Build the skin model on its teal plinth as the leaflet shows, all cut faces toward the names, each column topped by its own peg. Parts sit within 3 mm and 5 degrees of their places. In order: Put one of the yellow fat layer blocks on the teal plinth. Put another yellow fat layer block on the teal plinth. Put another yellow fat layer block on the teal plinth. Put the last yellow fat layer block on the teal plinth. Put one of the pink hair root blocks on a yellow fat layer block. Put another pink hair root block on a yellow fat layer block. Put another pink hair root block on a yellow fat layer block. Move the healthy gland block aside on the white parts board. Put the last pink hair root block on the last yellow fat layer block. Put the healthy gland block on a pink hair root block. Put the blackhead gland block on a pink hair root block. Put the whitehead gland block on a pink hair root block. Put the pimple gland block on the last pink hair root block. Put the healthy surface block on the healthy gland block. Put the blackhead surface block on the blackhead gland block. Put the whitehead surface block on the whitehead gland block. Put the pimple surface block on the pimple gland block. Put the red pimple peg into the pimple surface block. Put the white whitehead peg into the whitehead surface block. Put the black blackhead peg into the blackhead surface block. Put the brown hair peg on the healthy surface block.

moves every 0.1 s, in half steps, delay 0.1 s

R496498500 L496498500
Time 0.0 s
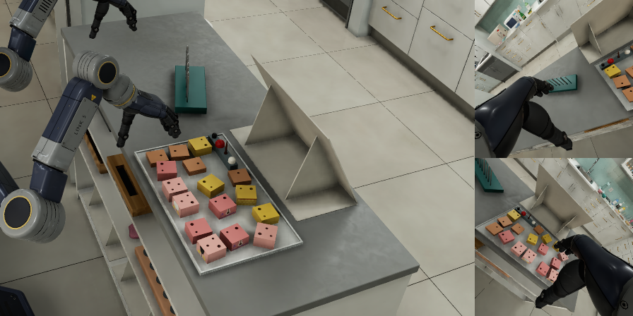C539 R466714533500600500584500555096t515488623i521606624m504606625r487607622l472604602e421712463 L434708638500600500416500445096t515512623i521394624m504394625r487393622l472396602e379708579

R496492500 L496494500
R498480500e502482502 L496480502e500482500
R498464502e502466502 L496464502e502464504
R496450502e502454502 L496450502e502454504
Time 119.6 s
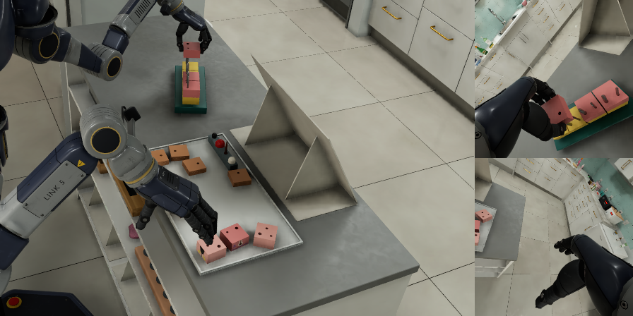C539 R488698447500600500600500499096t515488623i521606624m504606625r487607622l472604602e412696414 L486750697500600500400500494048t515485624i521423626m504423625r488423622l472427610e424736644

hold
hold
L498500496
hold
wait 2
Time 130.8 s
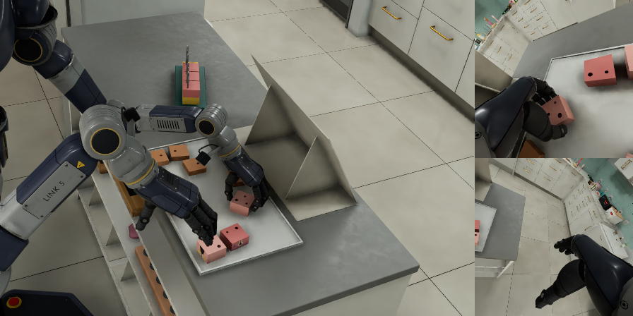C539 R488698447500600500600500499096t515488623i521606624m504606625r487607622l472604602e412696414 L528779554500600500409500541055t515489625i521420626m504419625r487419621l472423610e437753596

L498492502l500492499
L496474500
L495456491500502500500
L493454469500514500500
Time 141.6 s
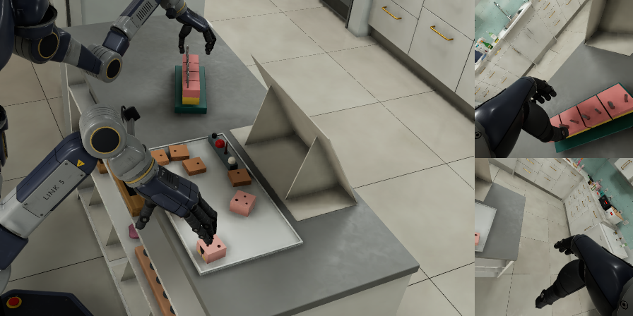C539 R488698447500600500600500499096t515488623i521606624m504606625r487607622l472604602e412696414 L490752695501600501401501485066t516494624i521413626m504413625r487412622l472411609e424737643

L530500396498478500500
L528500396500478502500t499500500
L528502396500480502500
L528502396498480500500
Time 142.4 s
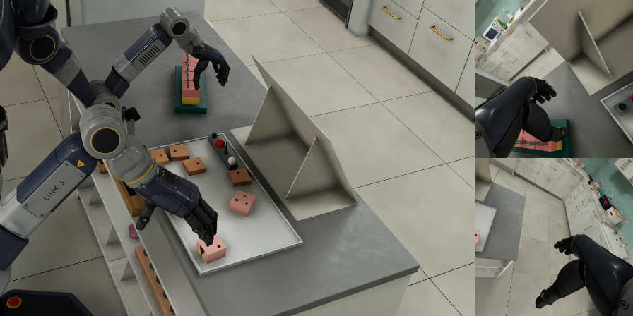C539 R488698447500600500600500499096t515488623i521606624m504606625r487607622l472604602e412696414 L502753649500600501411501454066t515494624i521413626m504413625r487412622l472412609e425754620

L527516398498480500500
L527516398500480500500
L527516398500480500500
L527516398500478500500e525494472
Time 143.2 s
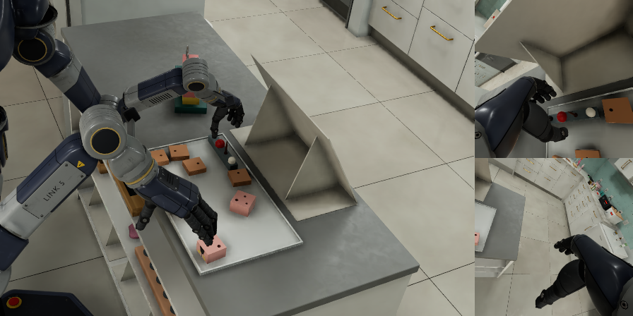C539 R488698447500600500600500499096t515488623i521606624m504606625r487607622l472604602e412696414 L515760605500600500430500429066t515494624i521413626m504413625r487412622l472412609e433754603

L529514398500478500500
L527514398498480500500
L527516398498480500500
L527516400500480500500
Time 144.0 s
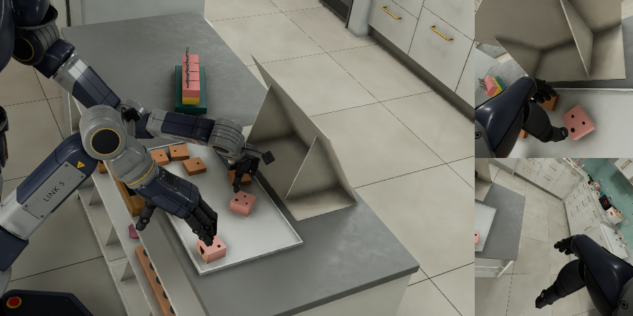C539 R488698447500600500600500499096t515488623i521606624m504606625r487607622l472604602e412696414 L528768560500600500455500411066t515494624i521413626m504413625r487412622l472412609e450739577

L507504472
L499500494498498500500
hold
hold
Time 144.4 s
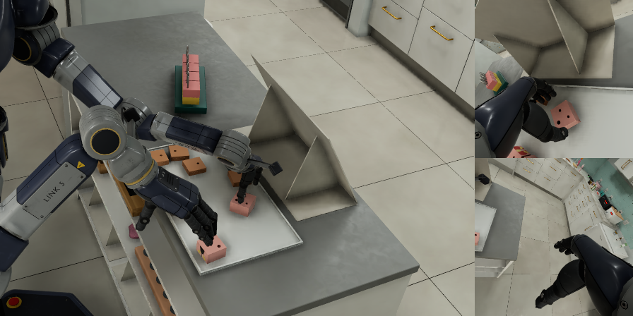C539 R488698447500600500600500499096t515488623i521606624m504606625r487607622l472604602e412696414 L529768555499600500459500409066t515494624i521413626m504413625r487412622l472412609e452733571

hold
hold
hold
L497500506
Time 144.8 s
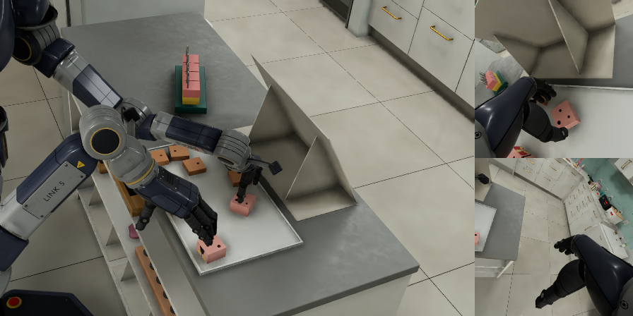C539 R488698447500600500600500499096t515488623i521606624m504606625r487607622l472604602e412696414 L529769555499600500459500409066t515494624i521413626m504413625r487412622l472412609e452733571

hold
hold
hold
hold
L496518500500498498500
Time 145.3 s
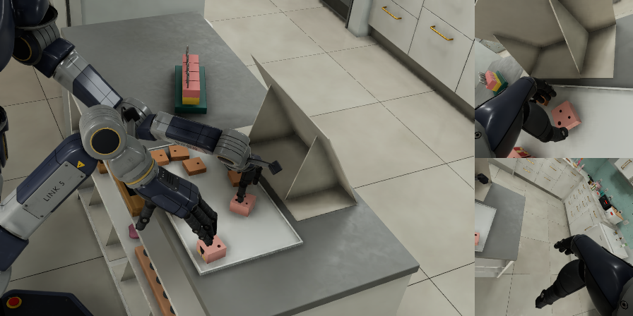C539 R488698447500600500600500499096t515488623i521606624m504606625r487607622l472604602e412696414 L529769555499600500459500409066t515494624i521413626m504413625r487412622l472412609e452733571

L496540500500496498500t500496500i500503500m500504500r500504500l500502500
L496550502t500488500i500511500m500511500r500512500l500510500
L498544502t501493500i499503500m500502500r500506500l500504499
L498528502t500499500i500501500m500502500l500496498
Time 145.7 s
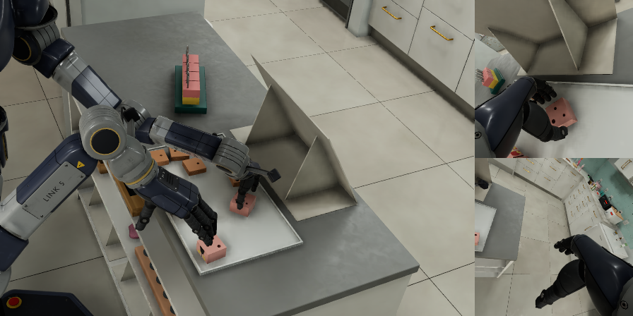C539 R488698447500600500600500499096t515488623i521606624m504606625r487607622l472604602e412696414 L529776555500600500461500408057t515490625i521417626m504418625r487417622l473416611e451735571

Lt500501500i500501500r500504500l500501499
Lt501488498i500509499m500505499r500504500l500505500
Lt502475496i499515498m500508499
Lt502469493i499517497m500509499r501505499l500504500
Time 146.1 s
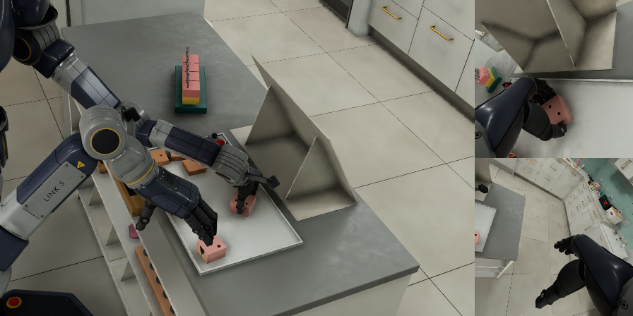C539 R488698447500600500600500499096t515488623i521606624m504606625r487607622l472604602e412696414 L529780555500600500461500408050t515486624i521421626m505420625r487422622l473420609e450735571

Lm500508498
L498494504t501473493i500518497m500509498l500505500
L495480506t500476494i500516497
L495466510t500479496i500514498m500507499r500504499
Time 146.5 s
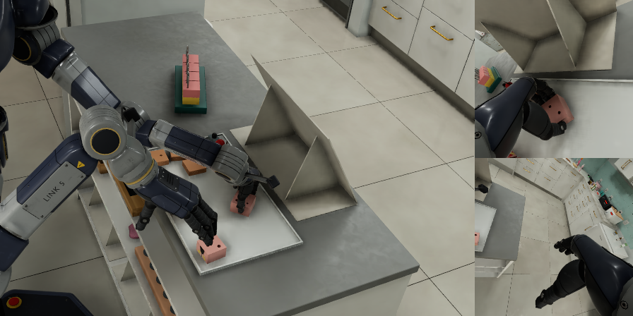C539 R488698447500600500600500499096t515488623i521606624m504606625r487607622l472604602e412696414 L529779555500600500461500408047t516483624i521422625m504422625r488423622l473424609e450735571

L489460527500506500500t500481497i500512498m500506499
L482460549500514500500t499483497i500510498m500505499r500503500
L474462564500518500500t499486498i500509499m500504499r500502500e481540558
L471464572500520500500t499487498i500507499
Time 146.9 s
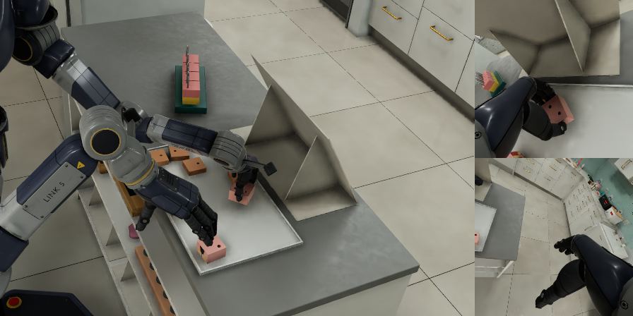C539 R488698447500600500600500499096t515488623i521606624m504606625r487607622l472604602e412696414 L527772560500600500456500410047t516485624i521423625m504423625r487423621l472427609e449739576

L469466577500524500500t499488498
L468466583500524500500
L468464589500524500500t500486498i500508499
L466466591500526500500t500483497i500509499
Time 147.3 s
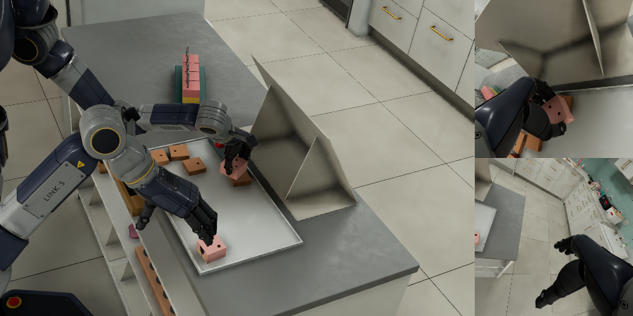C539 R488698447500600500600500499096t515488623i521606624m504606625r487607622l472604602e412696414 L521764577501600500442500419048t515485624i521423625m504423625r487423622l472427609e443748589

L463468595500526500500t500481497i500510499m500505499
L463472597500526500500
L465476597500526502500
L465478597500526502500t501483497
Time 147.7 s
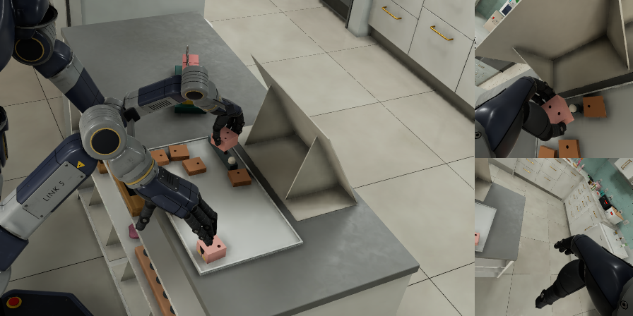C539 R488698447500600500600500499096t515488623i521606624m504606625r487607622l472604602e411696414 L515758595501600500429500430047t515485624i521423625m504423625r487423622l472427609e435754600

L463480599500526500500i500509499e470510545
L463480599500526500500t500484498
L463480597500526500500
L463480597500526500500m500504500
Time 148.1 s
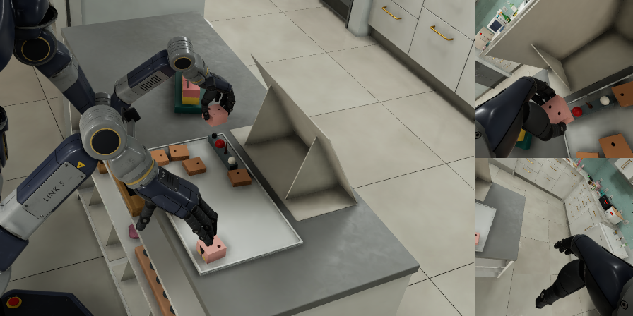C539 R488698447500600500600500499096t515488623i521606624m504606625r487607622l472604602e412696414 L506753618500600499415500448047t515485624i521423626m504423625r487423622l472427609e428756609

L463480599502526500500i499508499
L463480599502528500500
L463482597500528500500t500486498m500504499
L463484597500526500500i500508499
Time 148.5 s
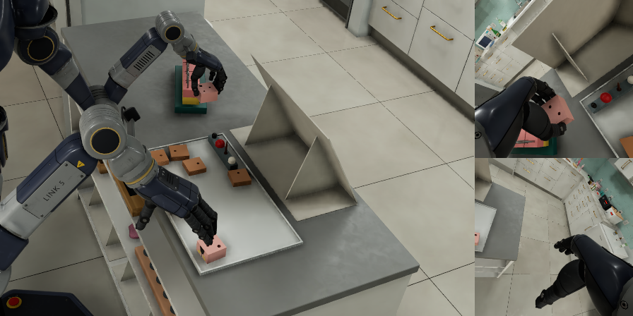C539 R488698447500600500600500499096t515488623i521606624m504606625r487607622l472604602e412696414 L499749639500600500406500466048t515485624i521423626m504423626r487423622l472427609e425755617

L461486597500524500500t500487498
L463490595500524500500i500507499
L468500581500522498500
L474508562500518498500t500486498
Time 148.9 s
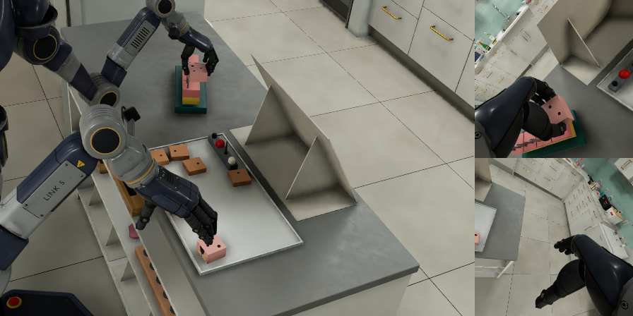C539 R488698447500600500600500499096t515488623i521606624m504606625r487607622l472604602e412696414 L491746660500600499401500485048t515485624i521423626m504423625r487423622l472427609e424750627

L485510535500510500500i500508499
L495510514
L498506502502500500500
hold
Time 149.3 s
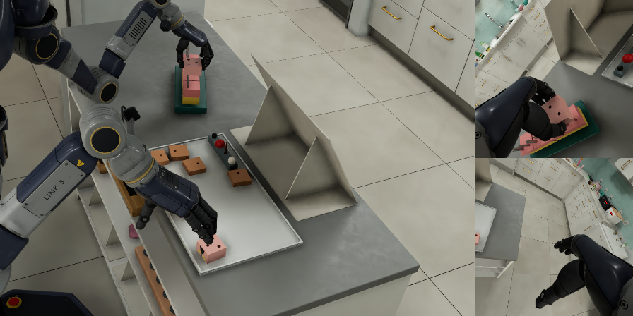C539 R488698447500600500600500499096t515488623i521606624m504606625r487607622l472604602e412696414 L488749669500600499400500493048t515485624i521423626m504423625r487423622l472427609e422749631

hold
hold
hold
L498500498
hold
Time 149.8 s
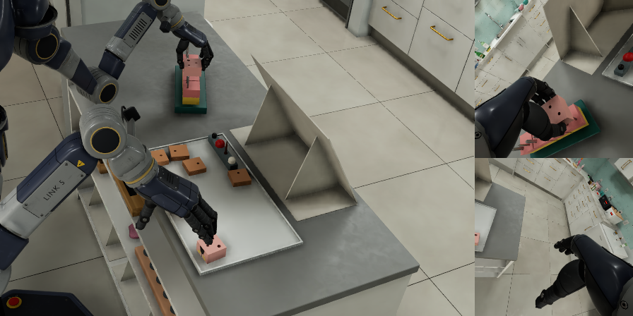C539 R488698447500600500600500499096t515488623i521606624m504606625r487607622l472604602e412696414 L488749669500600500400500493048t515485624i521423626m504423625r487423622l472427609e422749631

L498498498
hold
hold
L498504500498504500500
L498510498498508500500
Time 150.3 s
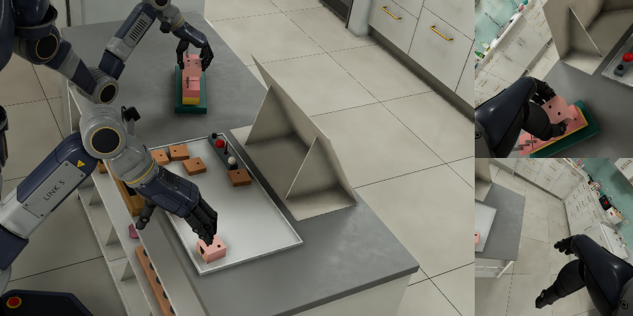C539 R488698447500600500600500499096t515488623i521606624m504606625r487607622l472604602e412696414 L488749669500600500400500493048t515485624i521423626m504423625r487423622l472427609e422749631

L496514500
L496518500500502500500
L498532500
L498546500
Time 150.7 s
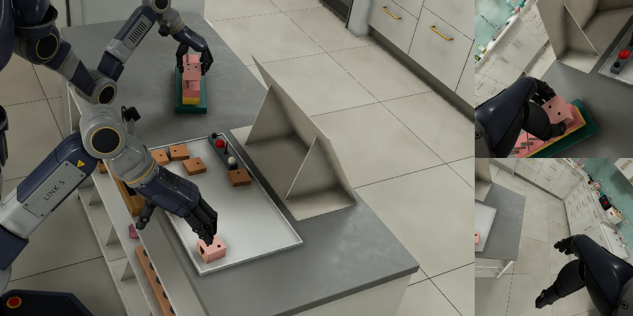C539 R488698447500600500600500499096t515488623i521606624m504606625r487607622l472604602e412696414 L488753669500600499400500497048t515485624i521423626m504423625r487423622l472427609e421750630

L498542500
L498526500
L498512500
hold
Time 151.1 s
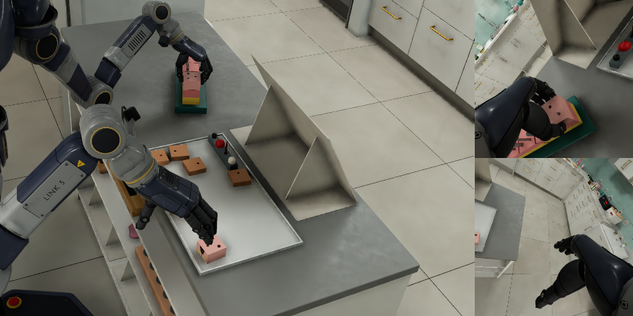C539 R488698447500600500600500499096t515488623i521606624m504606625r487607622l472604602e412696414 L488761669500600499400500497048t515485624i521423626m504423625r487423622l472427609e419753627

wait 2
Lt500489499i500506499m500503499r500501500
L498498500t500496500i500502500m500501500
Lt500501500i500499500m500499500r500499500l500499500
L498496500t500502500i500498500m500498500r500498500l500497500
Lt500503500i500497500m500496500r500496500l500496500
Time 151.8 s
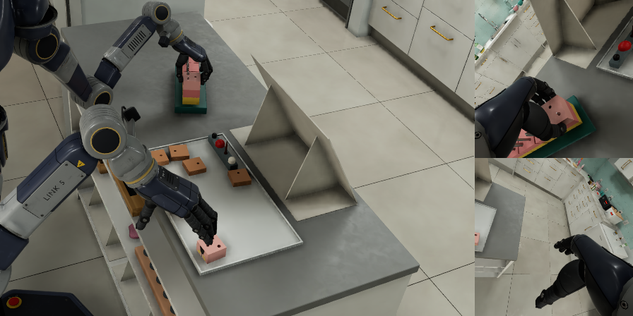C539 R488698447500600500600500499096t515488623i521606624m504606625r487607622l472604602e412696414 L488761669500600499400500497050t515487624i521422626m504422625r487422622l472426609e419753627

L498496500t500504500i500496500m500496500r500495500l500495500
L498496500t500506500i500493500m500493500r500492500l500487500
L498492500l500488500
L498474498
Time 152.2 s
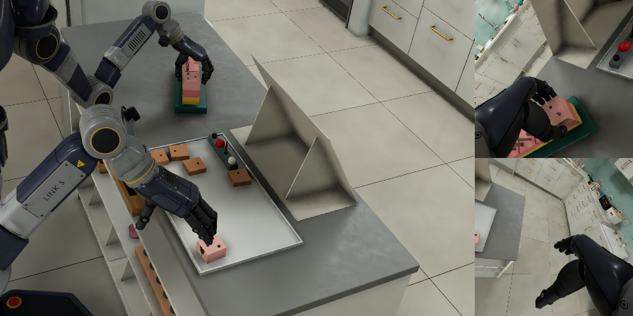C539 R488698447500600500600500499096t515488623i521606624m504606625r487607622l472604602e412696414 L488760669500600499400500497062t515492625i521416626m504416625r487415622l472415610e419753627

L499456490500502500500i500498500m500498500r500498500
L504458456500508500500
L509472421500516500500e503506486
L511488399500520500500e496516476
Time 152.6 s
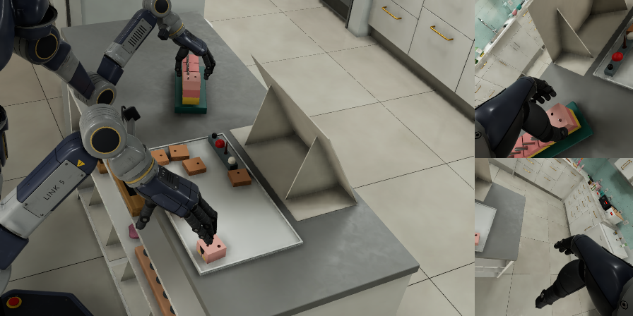C539 R488698447500600500600500499096t515488623i521606624m504606625r487607622l472604602e412696414 L489753662500600499400500501066t515494624i521413626m504413625r487412622l472411609e421752628

L510500394500520500500
L512508395500520500500
L512512395500520500500
L512512395498520500500
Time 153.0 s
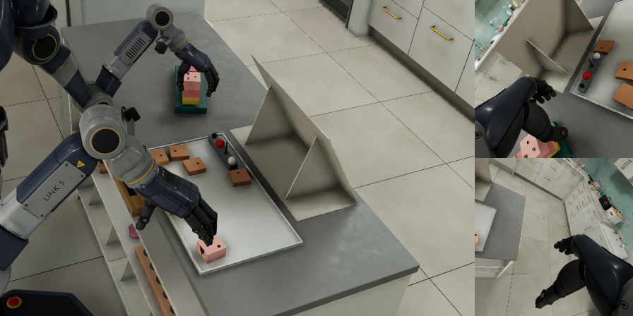C539 R488698447500600500600500499096t515488623i521606624m504606625r487607622l472604602e412696414 L492753639500600500401500516066t515494624i521413626m504413625r487412622l472411609e420755621

L512512395498522500500
L512512395500522500500
L512512395500520500500
L511512397498520500500
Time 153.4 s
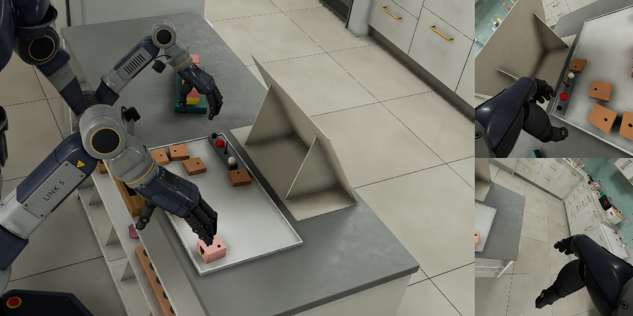C539 R488698447500600500600500499096t515488623i521606624m504606625r487607622l472604602e412696414 L494756616500600500405500532066t515494624i521413626m504413625r487412622l472411609e419759614

L509512396498520498500
L509512396500520498500
L512512395500520500500
L511512397498520500500
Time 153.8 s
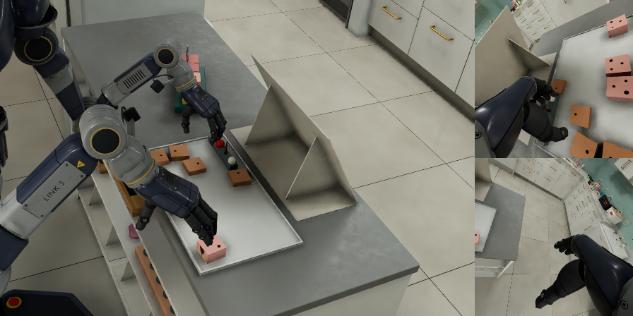C539 R488698447500600500600500499096t515488623i521606624m504606625r487607622l472604602e412696414 L497759596500600500410500544066t515494624i521413626m504413625r487412622l472411609e420760608

L511510397498520500500
L511512397500520500500
L511512397500520498500
L511510397498520498500
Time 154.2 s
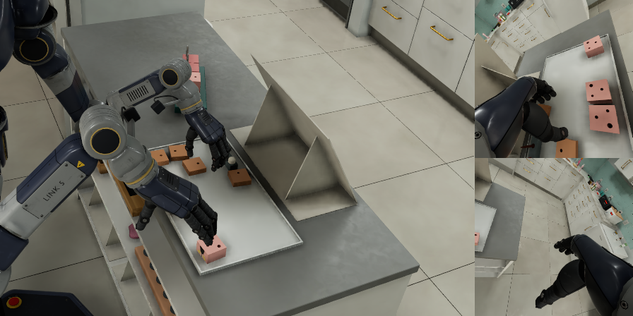C539 R488698447500600500600500499096t515488623i521606624m504606625r487607622l472604602e412696414 L500761573499600500418499557066t515494624i521413626m504413625r487412622l472411609e423760604

L509510396498520500500
L509512396500520500500
L511512397500520500500e538480479
L511510397498520498500e540476478
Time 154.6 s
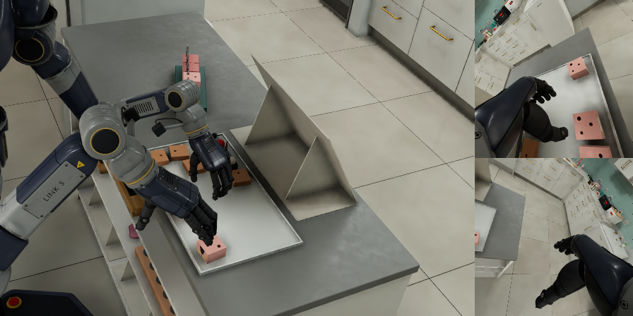C539 R488698447500600500600500499096t515488623i521606624m504606625r487607622l472604602e412696414 L503764547499600501429499570066t515494624i521413626m504413625r487412622l472411609e430757599

L511510397498520498500
L511512397498520498500
L511510401498520500500
L509508421498516500500
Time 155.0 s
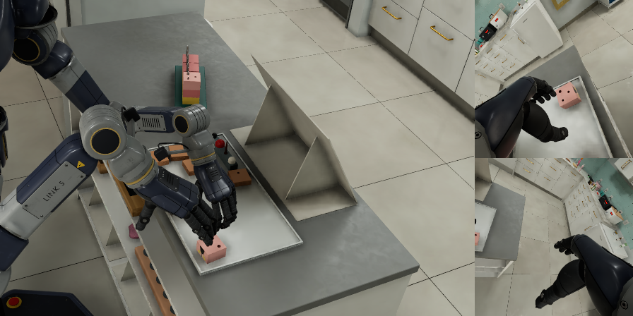C539 R488698447500600500600500499096t515488623i521606624m504606625r487607622l472604602e412696414 L505767524500600500441499580066t515494624i521413626m504413625r487412622l472411609e439751592

L505504444498512498500
L503502472
hold
hold
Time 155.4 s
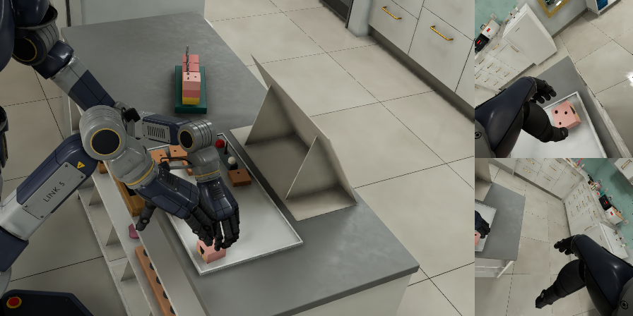C539 R488698447500600500600500499096t515488623i521606624m504606625r487607622l472604602e412696414 L507769513500600500447500585066t515494624i521413626m504413625r487412622l472411609e444747586

L498498504
hold
hold
L498498504
hold
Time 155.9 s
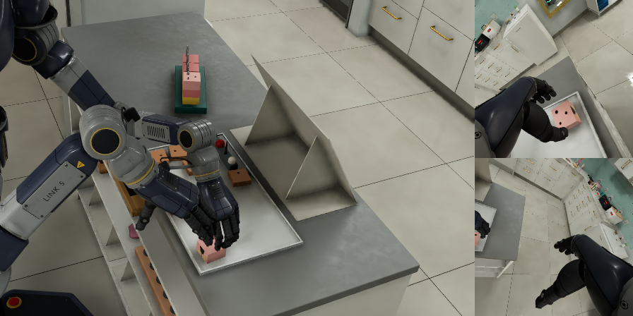C539 R488698447500600500600500499096t515488623i521606624m504606625r487607622l472604602e412696414 L507768513500600500446500584066t515494624i521413626m504413625r487412622l472411609e443747586

hold
hold
L498512502
L500524502
L500534502
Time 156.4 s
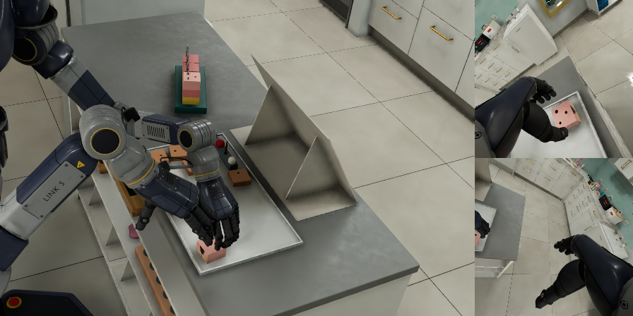C539 R488698447500600500600500499096t515488623i521606624m504606625r487607622l472604602e412696414 L507769513500600500446500584066t515494624i521413626m504413625r487412622l472411609e443748586

L498538502t500496500i500503500m500504500r500504500l500503500
L496536502t500488500i500511500m500511500r500511500l500510500
L498528502500500500500i500511500l500510500
L498516502t501493500i500503500m500502500r500505500l500504499
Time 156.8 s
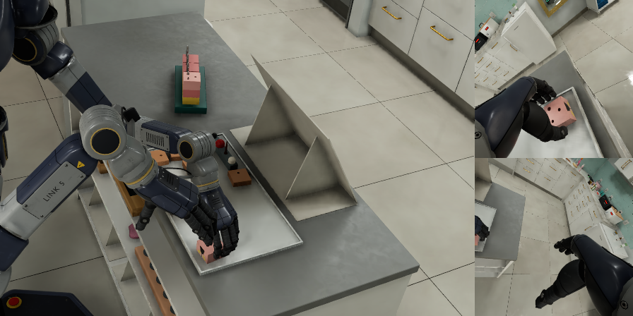C539 R488698447500600500600500499096t515488623i521606624m504606625r487607622l472604602e412696414 L507777513500600500447500585058t515490625i521417626m504417625r487417622l473416610e441750586

Lt501482497i500507499m500503499r501503499l500502500
Lt502471493i500513497m500507498r501504499
Lt502470492i499515497m500509498
Lt502470492i499518497m500511498l500503500
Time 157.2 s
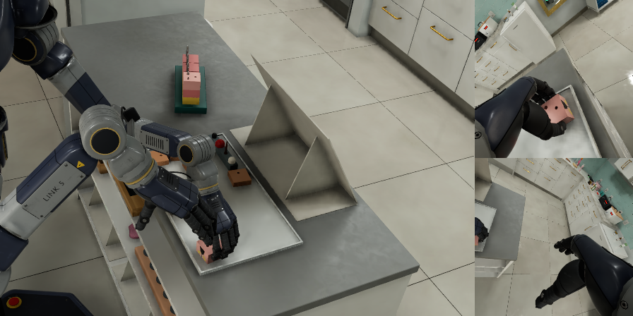C539 R488698447500600500600500499096t515488623i521606624m504606625r487607622l472604602e412696414 L507779513500600500447500584047t516483624i521421625m504421625r488421622l472422609e440750586

Lt501473493i500517497l500503500
L498496504t500477495i500515498m501509499
L497478506t500480496i500512499m501508499r500503500
L497460514500498500500t499484497i500510499m500506499
